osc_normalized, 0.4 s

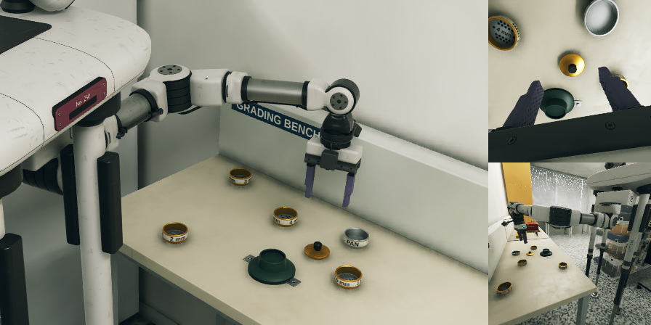R 630 -426 127, -10 1 -99, -3 -100 0, 73. Base. Camera -873 -732 978, 84 28 -46, 34 -94 5

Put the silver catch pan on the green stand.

[0.210, -0.356, -0.279, 0.009, -0.088, -0.153, -0.33, 0.000, 0.000, 0.000]
